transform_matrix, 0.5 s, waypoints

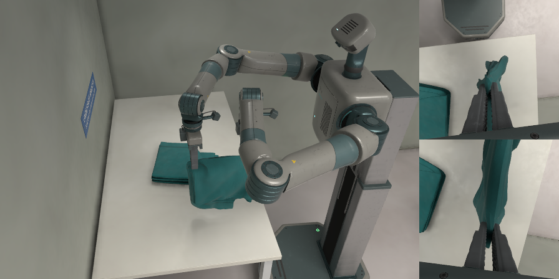R 641 136 1127, 0 0 -100, -10 99 0, 10. L 442 117 1127, -1 0 -100, -10 99 0, 8. Base. Camera 653 1152 2007, -5 -80 -60, -100 7 -1
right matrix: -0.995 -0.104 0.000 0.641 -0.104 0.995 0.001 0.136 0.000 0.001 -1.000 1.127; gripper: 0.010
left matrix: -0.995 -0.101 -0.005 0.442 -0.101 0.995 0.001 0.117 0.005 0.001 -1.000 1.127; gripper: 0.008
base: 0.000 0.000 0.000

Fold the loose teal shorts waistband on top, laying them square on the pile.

right matrix: -0.995 -0.104 0.001 0.643 -0.104 0.995 0.001 0.135 -0.001 0.001 -1.000 1.127; gripper: 0.006
left matrix: -0.995 -0.101 -0.007 0.443 -0.101 0.995 0.001 0.115 0.007 0.002 -1.000 1.127; gripper: 0.004
base: 0.063 -0.041 0.072
